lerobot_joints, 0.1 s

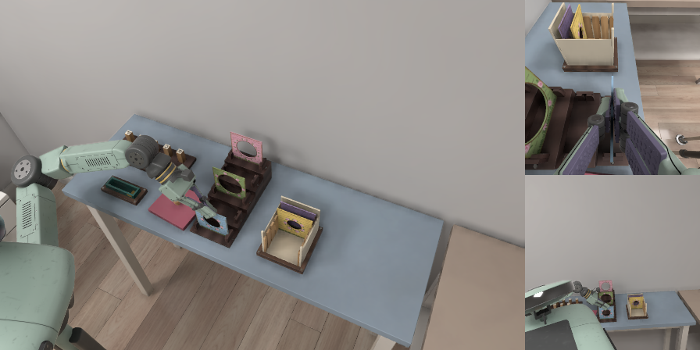R joints -27 98 67 118 57 61 19, 488 -382 1006, -29 -68 -67, -92 39 0, 3. Torso joints 582. Base. Camera -169 -607 1996, 62 7 -78, 6 -100 -4
{"j1.pos": -26.7, "j2.pos": 97.8, "j3.pos": 67.3, "j4.pos": 118.0, "j5.pos": 57.0, "j6.pos": 60.5, "j7.pos": 19.3, "grip.pos": 2, "t1.pos": 581.7, "forward.pos": 0.0, "left.pos": 0.0, "turn_left.pos": 0.0}

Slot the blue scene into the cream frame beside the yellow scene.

{"j1.pos": -26.4, "j2.pos": 98.6, "j3.pos": 66.1, "j4.pos": 117.1, "j5.pos": 56.0, "j6.pos": 61.3, "j7.pos": 19.1, "grip.pos": 0, "t1.pos": 581.8, "forward.pos": 0.2, "left.pos": 0.0, "turn_left.pos": 0.0}
